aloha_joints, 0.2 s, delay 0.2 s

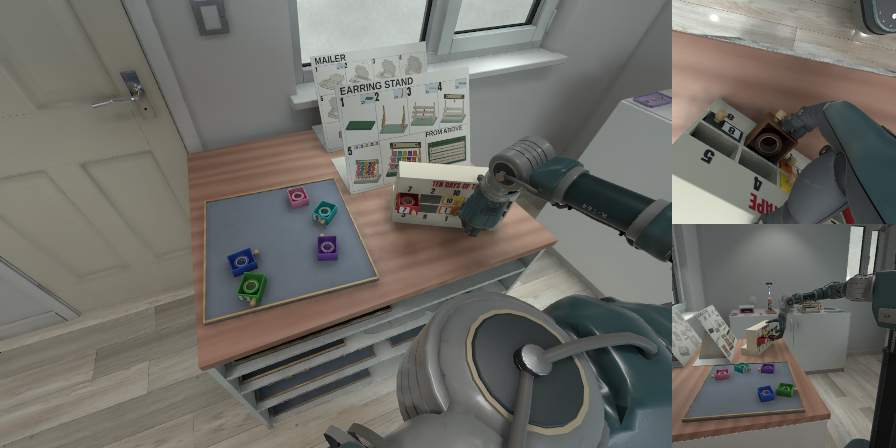R joints 94 134 -104 111 -110 64 39, 172 -663 937, 46 -71 -53, -29 45 -85, 96, tips 16 -11 123, 23 103 125, 6 103 125, -10 40 66, -22 39 60. Torso joints 702. Base. Head -50 48. Camera 99 -64 1423, 43 -51 -74, -77 -64 0
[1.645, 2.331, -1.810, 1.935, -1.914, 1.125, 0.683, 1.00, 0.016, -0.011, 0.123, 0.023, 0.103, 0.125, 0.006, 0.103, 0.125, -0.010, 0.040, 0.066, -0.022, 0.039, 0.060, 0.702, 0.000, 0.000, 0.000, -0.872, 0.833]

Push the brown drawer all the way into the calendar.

[1.661, 2.347, -1.845, 1.946, -1.987, 1.059, 0.710, 0.84, 0.016, 0.014, 0.126, 0.024, 0.097, 0.126, 0.006, 0.097, 0.126, -0.010, 0.041, 0.067, -0.022, 0.039, 0.060, 0.702, 0.000, 0.000, 0.000, -0.872, 0.833]
